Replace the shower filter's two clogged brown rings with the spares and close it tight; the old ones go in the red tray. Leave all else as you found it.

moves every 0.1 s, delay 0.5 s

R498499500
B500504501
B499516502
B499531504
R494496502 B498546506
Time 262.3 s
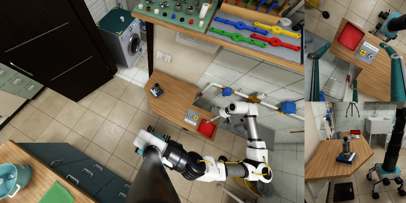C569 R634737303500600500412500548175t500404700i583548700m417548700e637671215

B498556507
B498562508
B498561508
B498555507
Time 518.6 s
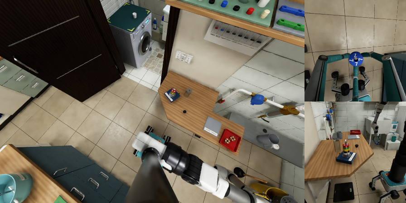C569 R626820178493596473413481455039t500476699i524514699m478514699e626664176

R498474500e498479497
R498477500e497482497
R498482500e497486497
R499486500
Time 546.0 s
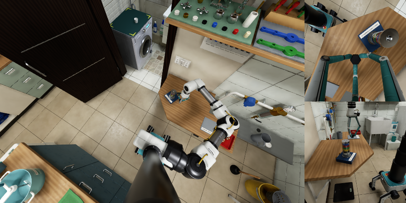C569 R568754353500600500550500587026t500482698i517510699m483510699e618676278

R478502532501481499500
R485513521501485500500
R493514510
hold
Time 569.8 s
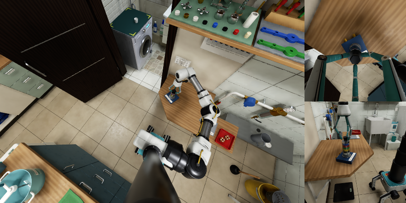C569 R554751377500600500471500404042t500473699i524514699m476514699e596679298

R498499500500428500500
R498499500500428500500
R499499499500428500500
R499498499500428500500e500498501
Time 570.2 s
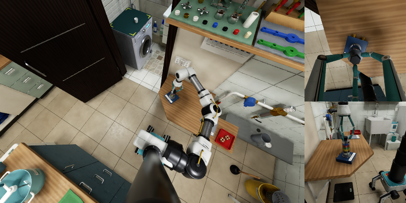C569 R554751377500600500546500411043t500472699i524514699m476514699e597677299

R499498499500428500500
R499499499500428500500
R499499499500428500500
R499499500500429500500
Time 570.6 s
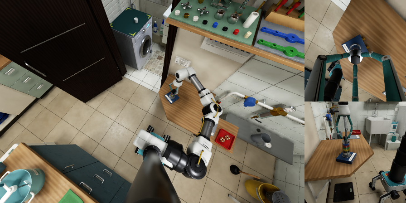C569 R554750377500600500595500470043t500472699i524514699m476514699e597674299

R498499500500429500500
R498499500500440500500
R498499499500460499500
hold
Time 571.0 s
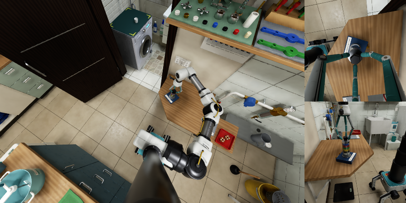C569 R554750377500600500589500545043t500472699i524514699m476514699e597673299

hold
hold
hold
R499499500500501500500t500502500i498499500m502499500
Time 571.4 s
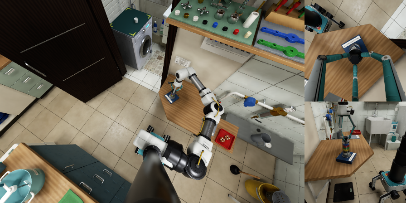C569 R554750377500600500534500594043t500472699i524514699m476514699e598672299

R499499500500503500500t500504500i496498500m503498500
R499499500500510500500m503498500
R498499499500520500500t500504500i496498500m503498500
R498499499500538500500t500504500i497498500m503498500
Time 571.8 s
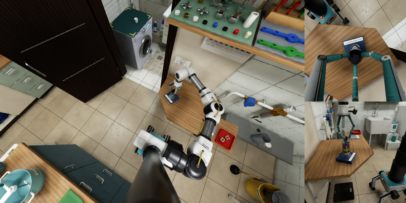C569 R554750377501600500517500599043t500472699i524514699m476514699e598671300

R498499499500555500500t500499500i500499500m500500501
R499499500500567500500t500512497i484490495m516491495
R499499500500572500500t500529489i464479483m536479483
R499499499500574500500t500543480i448471468m552470468
R499499499501575500500t500538483i453475473m546473473e499509499
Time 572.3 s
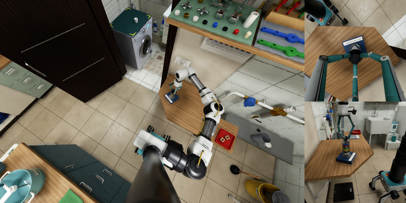C569 R554750377500600500525500597034t500477699i520512699m479512699e598671300

R499498499501575500500t500532486i457478477m541475477
R499498500500575500500t500529488i460479479m537475480
R499498499500575500500t500528489i461480480m536476481
R499498499500575500500
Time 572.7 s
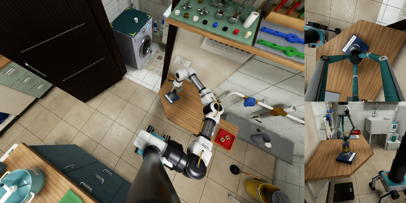C569 R554750377500600500578500563026t500481698i517508699m483510699e597672300

R499498499500575500500
R499498499500576500500
R499498499500576500500
R499498499500575500500
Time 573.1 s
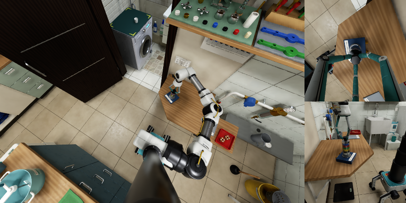C569 R554751377500600500599500487025t500482697i517508698m484511698e597675299

R499498499500575500500e497510499
R498498499500575500500i461481481m536477482
R498498499500575499500
R498498499500575499500
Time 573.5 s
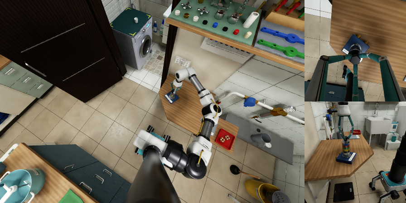C569 R554751377500600500559500419025t500482698i517508698m484511698e597677298

R498498499500575499500
R498498499501575500500t500527490i462481481m536477482
R498498499501575500500
R498498499501575500500
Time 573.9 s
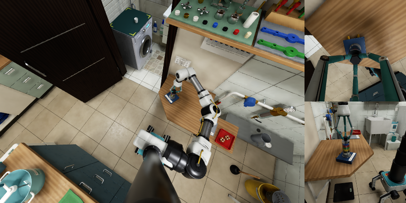C569 R554751377500600500482500402025t500482697i517509698m483510698e596679298

R498498499500575500500e494512499
R498499500500575500500t500526490m535478482
R498499500500575500500
R498498500500572500500
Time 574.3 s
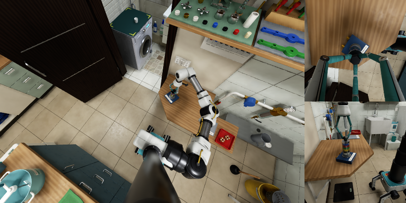C569 R554751377500600500416500446025t500482698i517509698m483510698e595682298

R498498500500553500500
R498498500500531499500t500528489i461481480m536477481
hold
hold
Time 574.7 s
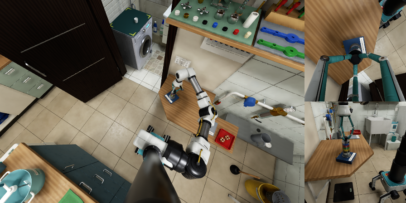C569 R554751377500600500403500523025t500482698i517509698m483510698e594685297

Ri460480480m538477481
hold
R499498500500499500500t500515495i479489492m520488492
Rt500501500i500500501m500500501
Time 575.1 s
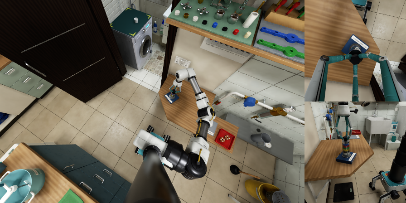C569 R554751377500600500436500577025t500482698i516509698m483510698e593688297

R499498500500499500500t500499500i501500500m499501500
R499499500500499500500t500499500i501501500m499501500
R499499500500487500500t500499499i501501499m499501499
R499499500500466500500t500498500i501501500m498501500
R499499499500445500500t500497500i502502500m497502500
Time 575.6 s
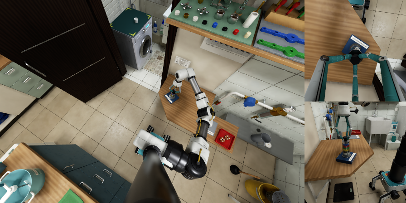C569 R554751377500600500438500579025t500481698i516509698m483510699e592688297

R499499499500432500500
R499499499500427500500i503502500m498502500
R498499500500426500500t500498501i503502500m498501500
R498499499500425499500
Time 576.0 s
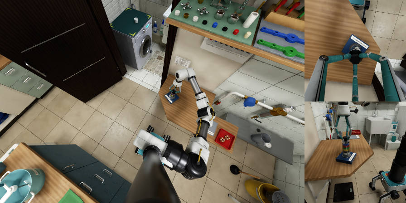C569 R554751377500600500436500577031t500478698i519510699m481511699e593688297

R499499500500425499500t500498501
R499499499500425500500i501500501
R499499499500425500500t500499500e502494502
R499499499500425500500
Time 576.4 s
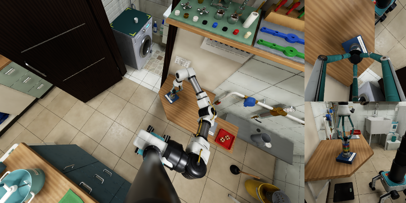C569 R554751377500600500403500524037t500475698i521512699m478513699e594685298

R498499500500425500500
R499499500500425500500
R499499500500425500500
R499499499500425500500
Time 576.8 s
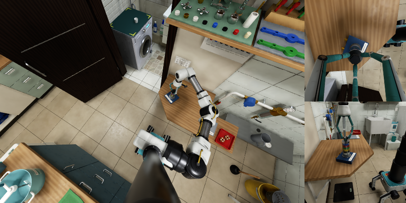C569 R554751377500600500416500446041t500473699i523514699m476513699e595681298

R499499499500425500500
R499498499500425500500
R499498500500425500500
R499499500500425500500
